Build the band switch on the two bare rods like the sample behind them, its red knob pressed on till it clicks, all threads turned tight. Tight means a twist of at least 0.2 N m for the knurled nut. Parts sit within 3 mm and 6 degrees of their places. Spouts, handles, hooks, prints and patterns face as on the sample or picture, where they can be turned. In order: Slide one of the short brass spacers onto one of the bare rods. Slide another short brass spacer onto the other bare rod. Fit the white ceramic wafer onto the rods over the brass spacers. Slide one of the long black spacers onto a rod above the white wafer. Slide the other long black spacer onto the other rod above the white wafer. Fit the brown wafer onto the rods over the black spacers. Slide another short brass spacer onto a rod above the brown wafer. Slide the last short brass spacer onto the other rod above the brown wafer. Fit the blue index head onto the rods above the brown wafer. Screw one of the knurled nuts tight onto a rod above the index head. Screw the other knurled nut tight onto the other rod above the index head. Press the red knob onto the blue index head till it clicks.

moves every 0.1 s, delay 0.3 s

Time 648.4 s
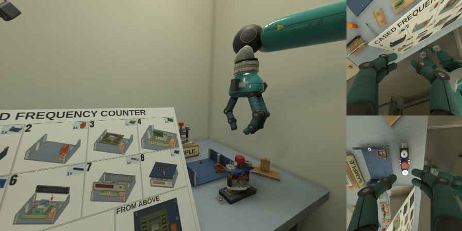C506 R551516331500600500537500407032t500475646i512523646m488524646e611460287 L427488286500600500597500475029t500523645i512478647m488477646e383447228

done
